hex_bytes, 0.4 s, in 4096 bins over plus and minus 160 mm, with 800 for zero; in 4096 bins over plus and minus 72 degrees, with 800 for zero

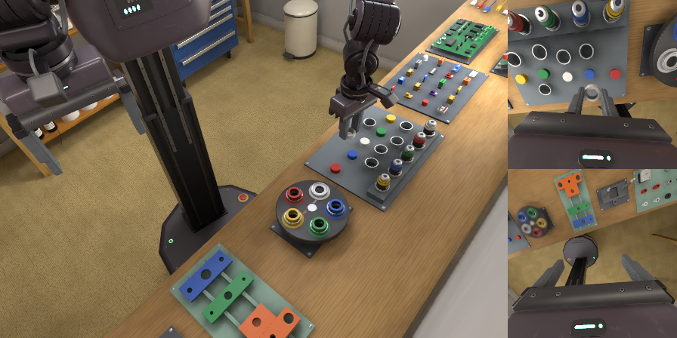R -249 323 337, 0 100 0, -83 0 -55, 110. L 177 634 642, 0 100 0, -82 0 -57, 30. Base. Camera 1581, -8 76 64, 99 10 0

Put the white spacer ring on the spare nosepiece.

8038088028008008000009D4C367FE800800800FFF800800800
